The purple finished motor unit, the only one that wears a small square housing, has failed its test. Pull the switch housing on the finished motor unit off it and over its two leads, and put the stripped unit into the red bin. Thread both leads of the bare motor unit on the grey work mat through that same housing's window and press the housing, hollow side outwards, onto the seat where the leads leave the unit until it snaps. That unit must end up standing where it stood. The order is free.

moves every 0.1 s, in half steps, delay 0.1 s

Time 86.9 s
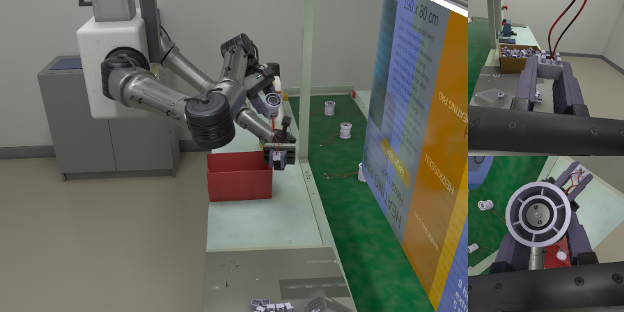C528 R520631567546588487429527435041e482608495 L524665550482479404402502518021e486662661

hold
hold
hold
L500498500
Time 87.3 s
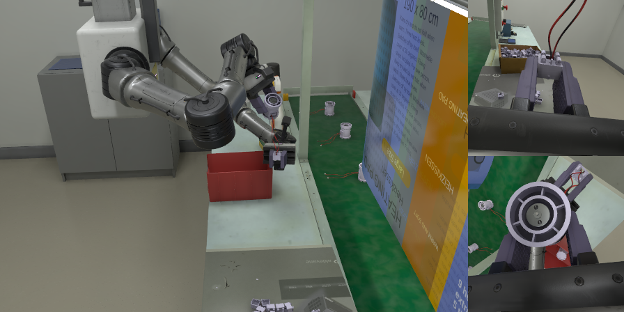C528 R520631567546588487429527435041e482608495 L524665550482479404402502518021e486662661

L500490500
L499482502
R500498500500498500500 L500478504
L500480504
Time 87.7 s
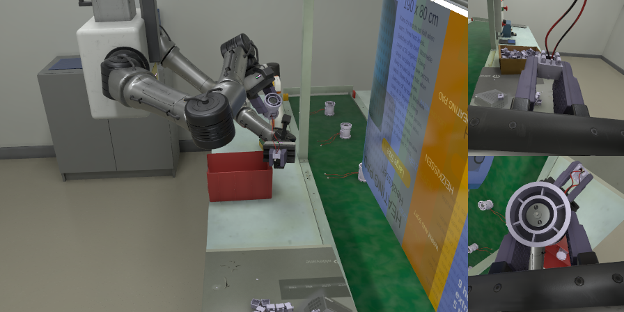C528 R520631567546588487429527435041e482608495 L524663550482479404402502518021e487662662

L499486502
hold
hold
hold
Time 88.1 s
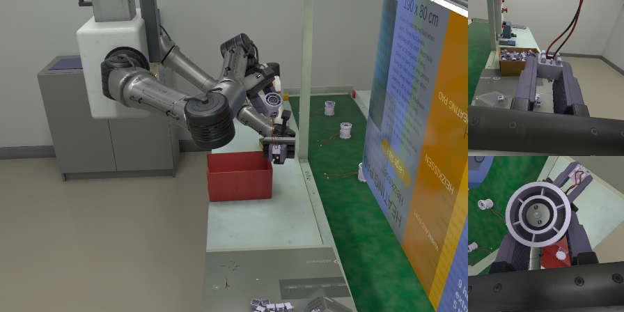C528 R520631567546588487430527434041e482608495 L524660551482479404402502518021e488661663

hold
hold
hold
hold
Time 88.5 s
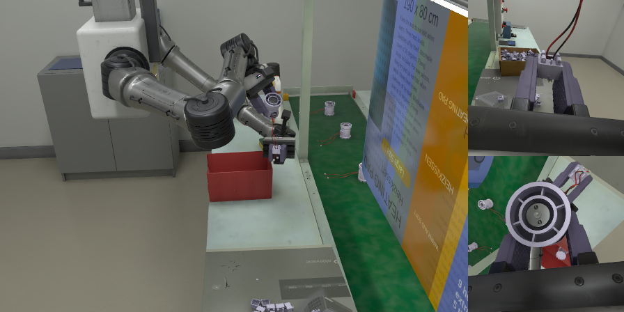C528 R520631567546588487430527434041e482608495 L524661551482479404402502518021e488661663

hold
hold
hold
hold
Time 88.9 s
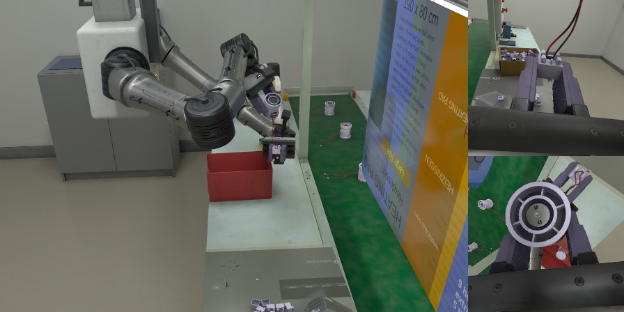C528 R520631567546588487430527434041e482608495 L524661551482479404402502518021e488661663

hold
hold
R498500499504490500500 L501492503502498501500
R496498498506482501500 L504484506
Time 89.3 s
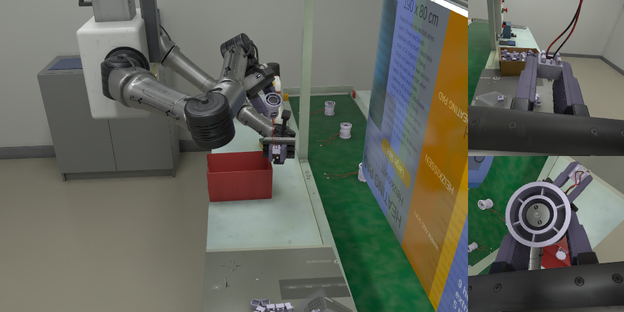C528 R520631567546588487430527434041e482608495 L524661551482479404402502518021e488661663

R495498496505478503500 L505480507502498501500
R495498496505474503500 L504480506
R493498496507470504500 L505482507502498501500
R493498496509468504500 L505484509500496500500
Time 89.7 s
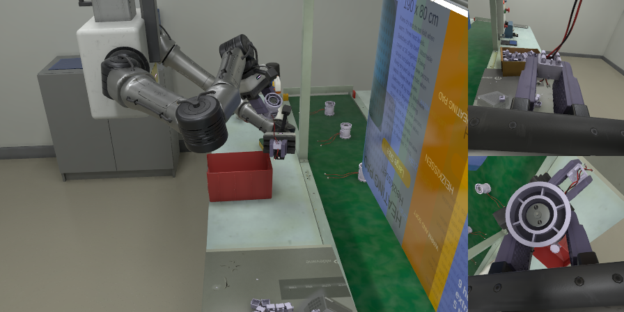C528 R519630567546589498440529425041e477608491 L524657552484481403401501516021e489660666

R494496495509466504500 L505484509
R494498495507466504500 L505484509499498497500
R494496495506466505500 L505486509500496496500
R495498496508466506500 L505488509499496493500
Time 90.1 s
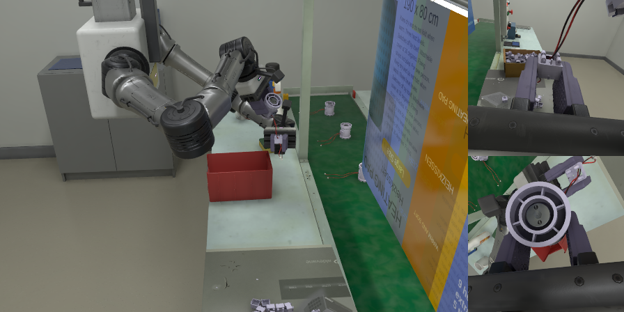C528 R517630566542590514459532415041e469608485 L525653554486481403401502514021e491659669

R495498496508466506500 L505488509498496490500
R496498494507464508500 L504486506499498488500
R496496494505464507500 L503488508499498484500
R496498494505464507500 L505490509498496481500
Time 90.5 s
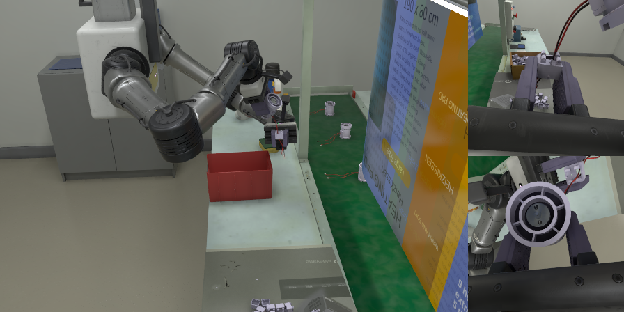C528 R516630565531591528480536409041e464609482 L526651555487481403401508512021e491658671

R496498494505466509500 L505490509498496481500
R497498492505466509500e496498498 L503488508499498479500
R499498493503466508500 L503486508498498477500
R499498493503466508500 L502486505496498476500
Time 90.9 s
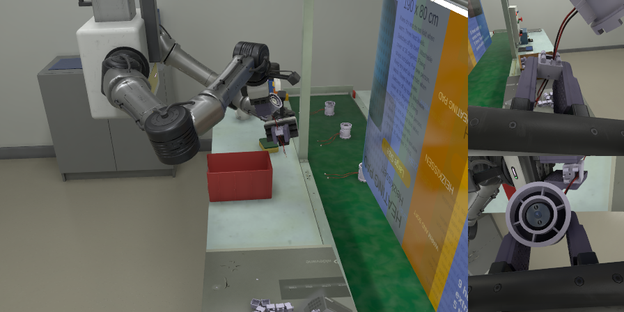C528 R516629563517591538502538408041e462609481 L527648557486482403403523509021e492658673

R498498495503468508500 L500486504497498474500
R498498495501472507500 L500486504497496474500
R500498496501478507500 L502486505497496474500
R500498496502482505500 L501486503499498475500
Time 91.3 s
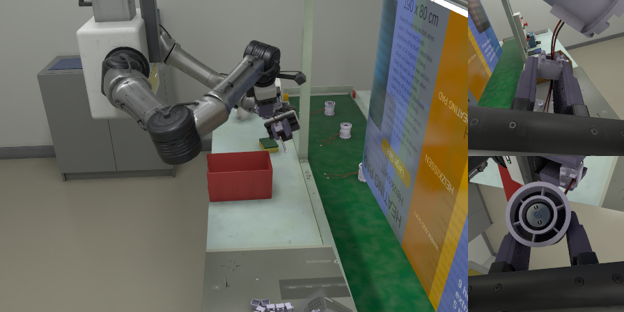C528 R515629562503591542521541411041e464610482 L527645558485483403409541507021e492658674

R499500497501486503500 L499486502499500475500
R499500497499490502500 L500488500498500477500
L497488501498500481500
R500500500499498502500 L497488501498500486500
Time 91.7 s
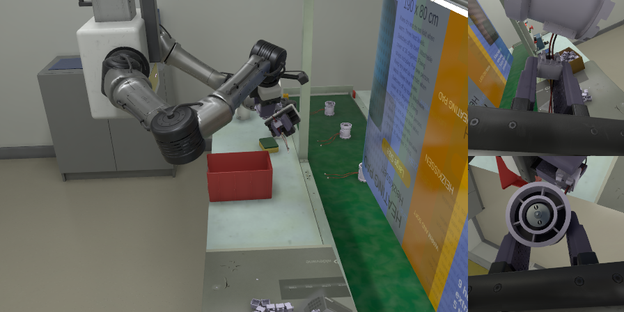C528 R515629561496590542529542414041e465610483 L527643559483484403418556505021e493656674

L497488501499500488500
L496490500500500491500
hold
L498498499
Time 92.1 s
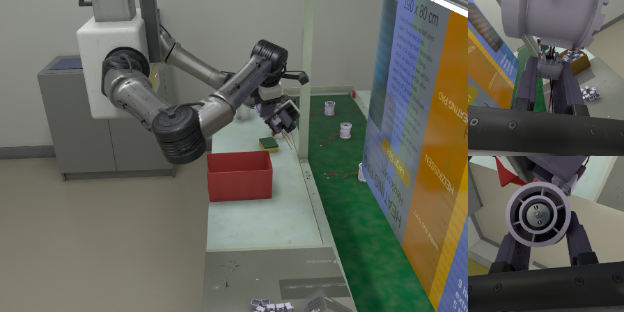C528 R515629561494591542530542414041e466610483 L526640559482485403423564505021e494655674

Le505492504
hold
hold
hold
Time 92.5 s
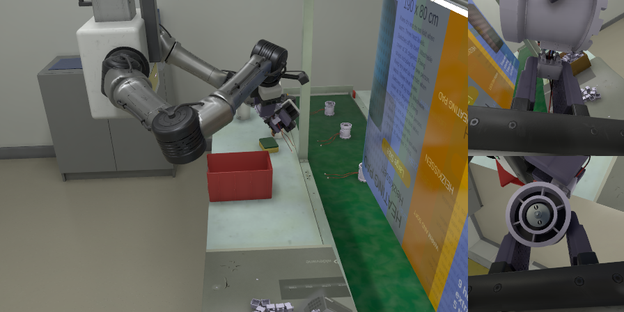C528 R515629561495591542530542414041e466610483 L526640559482485403423564505021e495654675

hold
hold
hold
hold
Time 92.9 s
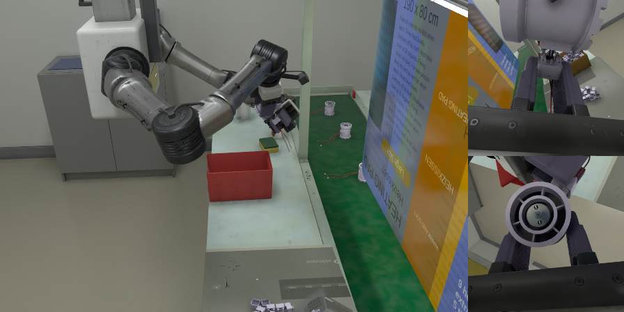C528 R515629561495591542530542414041e466610483 L526640559482485403423564505021e495654675

hold
hold
hold
hold
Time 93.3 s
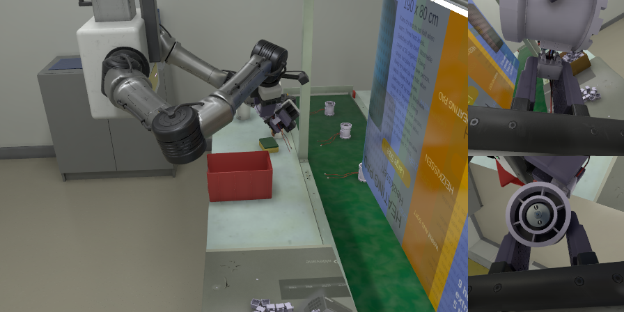C528 R515629561495591542530542414041e466610483 L526640559482485403423564505021e495654675

hold
hold
hold
hold
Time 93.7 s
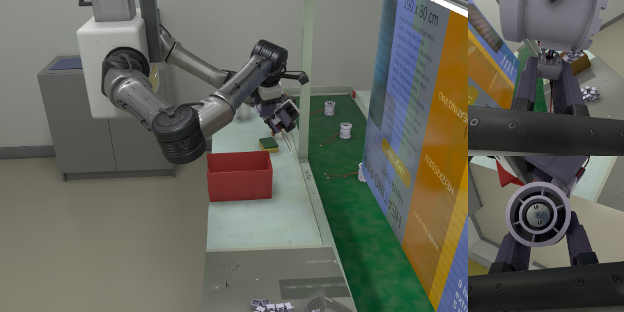C528 R515629561495591542530542414041e466610483 L526640559482485403423564505021e495654675

L498496499492506498500
L496494500485512499500
L495494497484514501500
L495494497487512500500
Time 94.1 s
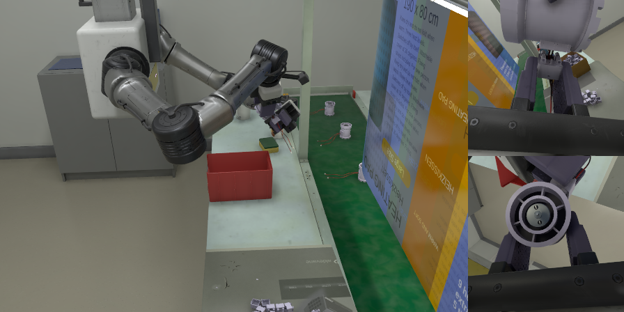C528 R515629561495591542530542414041e466610483 L526639559477480405424565505021e493656672

L494494499489510499500
L496494500493506501500
L496496498
L496498498
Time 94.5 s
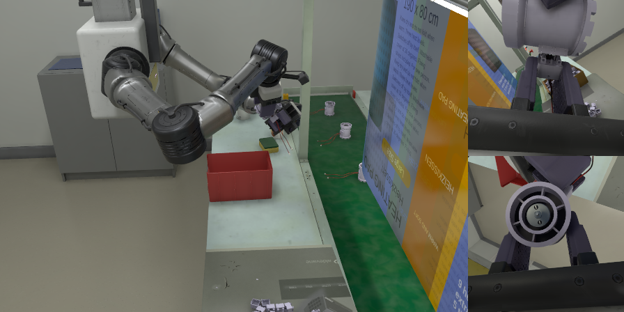C528 R515629561495591542530542414041e466610483 L525638559471473408424565505021e491658668

L498498499
L498498499
L499498497503498499500
L499500497504496500500
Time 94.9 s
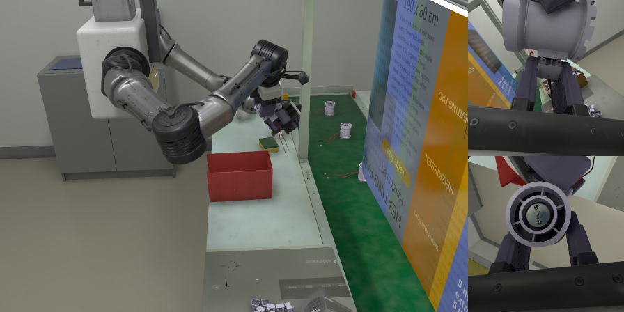C528 R515629561495591542530542414041e466610483 L524638559471472408424565505021e491658668

L500500500507494499500
L501500503509492500500
L501500503512490499500
L501500503514490498500
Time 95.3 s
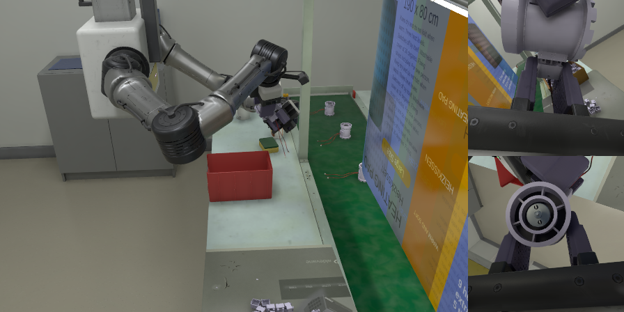C528 R515629561495591542529541414041e466610483 L524638559475477406424565505021e492657671

L500498504512490499500
L498498504509490500500
L497498501507492499500
L497498501505496498500
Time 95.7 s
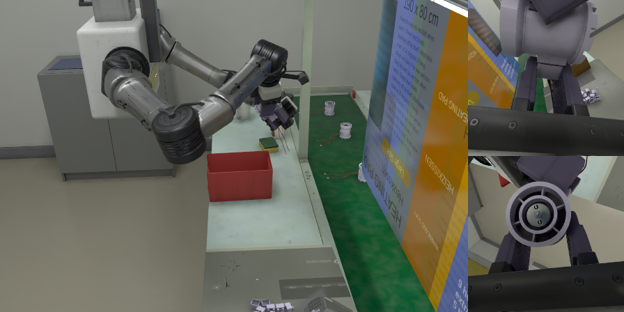C528 R515629561495591542530542414041e466610483 L524638559482485403424565504021e495654676

L497496501
L497496501
hold
hold
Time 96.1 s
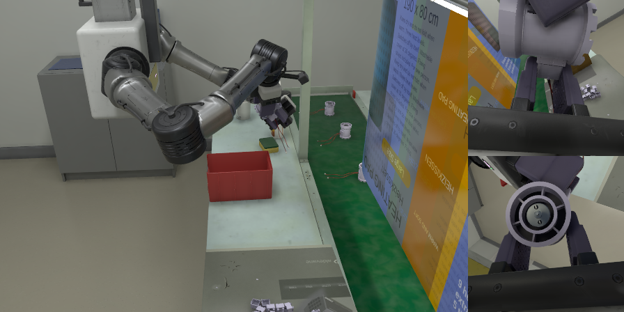C528 R515628562494590542530542414041e466610483 L524637560484488402424565505021e496652678

L496494500
L494492499
L491490500
L489488499
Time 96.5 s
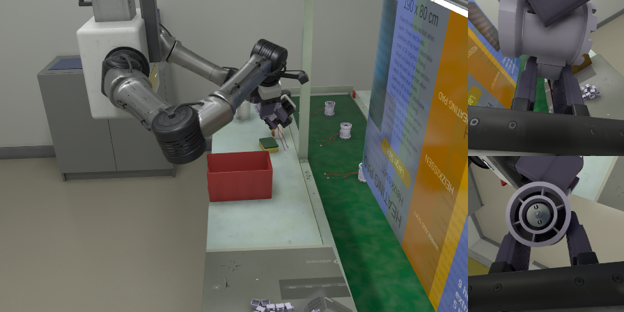C528 R515628562494590542530542414041e466610483 L524637560484488402424565504021e496652678

L489486499
L487484498
L486484497
L484482497
